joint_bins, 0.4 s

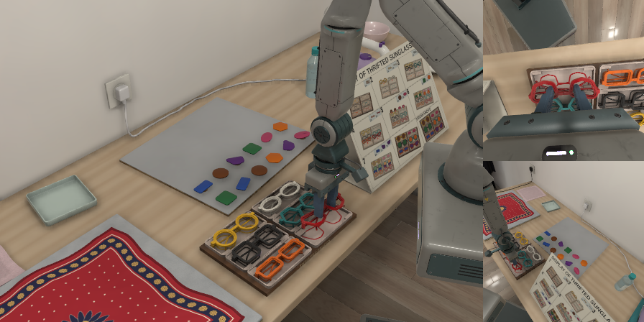R joints 0 39 -1 140 26 1 2, 372 -4 851, 0 0 -100, 47 88 0, 39. Torso joints 601. Base. Camera 284 1004 1719, 22 -78 -59, -97 -26 -2

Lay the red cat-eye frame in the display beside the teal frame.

137 146 138 124 127 112 128 1 128 128 128 128
